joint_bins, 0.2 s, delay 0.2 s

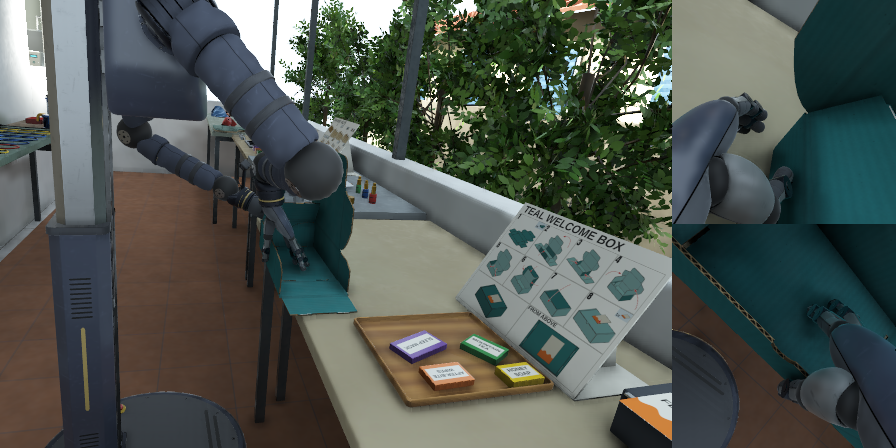R joints 43 29 -97 116 30 -83 88, 265 -50 834, -47 -6 -88, 88 9 -47, 78, tips 13 60 120, 23 143 97, 5 163 88, -19 146 97, -40 123 85. L joints -24 32 -25 104 0 0 93, 374 112 860, 29 -87 -40, -94 -34 5, 58, tips 13 -47 116, 12 -121 113, -2 -118 123, -15 -122 115, -32 -112 97. Torso joints 826. Base. Camera 36 -1048 1234, 37 89 -28, 93 -35 11

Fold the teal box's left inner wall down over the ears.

128 128 128 128 128 128 128 168 128 128 128 128 128 128 128 128 128 128 128 128 128 128 128 124 104 143 110 112 172 107 168 128 128 128 128 128 128 128 128 128 128 128 128 128 128 128 128 128 128 128
